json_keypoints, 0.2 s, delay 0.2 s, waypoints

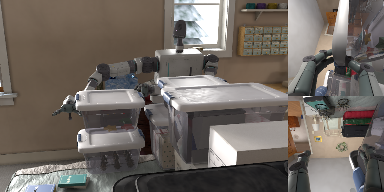R 637 -824 367, 100 0 -1, 0 100 -2, 126, tips 0 -75 146, 12 74 147, -12 73 147. L 453 -399 431, 75 -65 15, 11 -11 -99, 13, tips 0 18 144, 12 -12 146, -12 -11 146. Camera 2314 -667 911, -95 16 -26, 17 99 -1
{"right": {"points": [517.1, -824.5, 367.5, 637.2, -897.4, 368.2, 637.0, -751.4, 365.3], "thumb": [0.0, -75.0, 145.5], "index": [11.5, 74.4, 146.5], "middle": [-11.5, 72.6, 146.7]}, "left": {"points": [363.1, -320.8, 412.2, 454.4, -400.4, 414.5, 450.8, -396.9, 446.8], "thumb": [0.0, 18.5, 143.9], "index": [11.5, -11.6, 145.6], "middle": [-11.5, -11.0, 145.8]}}

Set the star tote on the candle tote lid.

{"right": {"points": [463.2, -803.4, 449.8, 584.2, -874.8, 449.7, 582.2, -728.7, 448.8], "thumb": [0.0, -74.9, 145.6], "index": [11.5, 74.8, 146.4], "middle": [-11.5, 79.4, 143.8]}, "left": {"points": [328.3, -293.8, 493.8, 419.4, -372.0, 502.7, 417.1, -369.9, 522.4], "thumb": [0.0, -2.8, 134.2], "index": [11.5, 7.3, 137.2], "middle": [-11.5, 8.3, 136.3]}}
